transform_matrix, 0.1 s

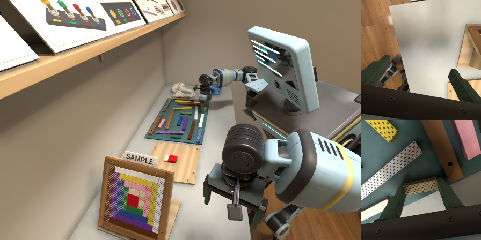R 214 -577 24, 0 0 -100, -78 -63 0, 59. L 580 209 226, 0 -1 -100, 60 -80 0, 110. Base. Camera 779 404 666, -30 -78 -55, -92 38 -3
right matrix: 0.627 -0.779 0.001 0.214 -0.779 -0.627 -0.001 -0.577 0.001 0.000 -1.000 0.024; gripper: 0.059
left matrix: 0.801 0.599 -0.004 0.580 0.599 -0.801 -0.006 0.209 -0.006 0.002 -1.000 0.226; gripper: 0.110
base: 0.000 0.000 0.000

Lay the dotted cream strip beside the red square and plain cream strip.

right matrix: 0.627 -0.779 0.001 0.214 -0.779 -0.627 -0.001 -0.577 0.001 0.000 -1.000 0.034; gripper: 0.053
left matrix: 0.801 0.599 -0.004 0.580 0.599 -0.801 -0.006 0.210 -0.006 0.002 -1.000 0.226
